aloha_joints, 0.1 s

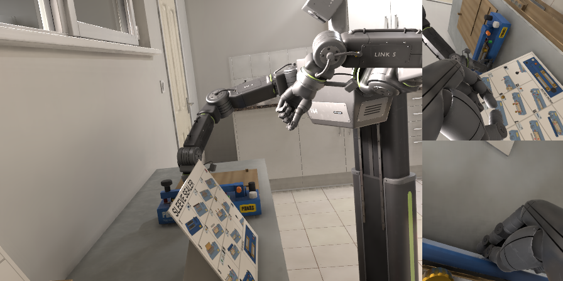R joints 79 37 -113 75 89 -50 -2, 535 -219 39, -34 -31 -89, 66 59 -46, 0, tips 13 42 102, 21 43 106, 6 44 106, -8 35 51, -18 33 46. L joints 125 76 -113 113 122 -64 -92, 472 271 367, 57 -3 -82, 34 92 21, 0, tips 15 -31 91, 16 -48 92, 6 -37 62, -8 -34 56, -18 -33 50. Torso joints 789. Base. Camera 1009 1032 535, -40 -90 -18, -90 42 -13
[2.187, 1.327, -1.969, 1.972, 2.133, -1.120, -1.605, 0.00, 0.015, -0.031, 0.091, 0.016, -0.048, 0.092, 0.006, -0.037, 0.062, -0.008, -0.034, 0.056, -0.018, -0.033, 0.050, 1.385, 0.651, -1.968, 1.317, 1.547, -0.866, -0.027, 0.00, 0.013, 0.042, 0.102, 0.021, 0.043, 0.106, 0.006, 0.044, 0.106, -0.008, 0.035, 0.051, -0.018, 0.033, 0.046, 0.789, 0.000, 0.000, 0.000]

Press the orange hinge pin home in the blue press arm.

[2.189, 1.327, -1.968, 1.975, 2.131, -1.120, -1.600, 0.00, 0.015, -0.031, 0.091, 0.016, -0.048, 0.092, 0.006, -0.037, 0.063, -0.009, -0.034, 0.056, -0.018, -0.033, 0.050, 1.381, 0.671, -1.970, 1.331, 1.544, -0.857, -0.032, 0.00, 0.012, 0.041, 0.102, 0.019, 0.036, 0.104, 0.005, 0.037, 0.103, -0.008, 0.035, 0.051, -0.018, 0.033, 0.046, 0.789, 0.000, 0.000, 0.000]
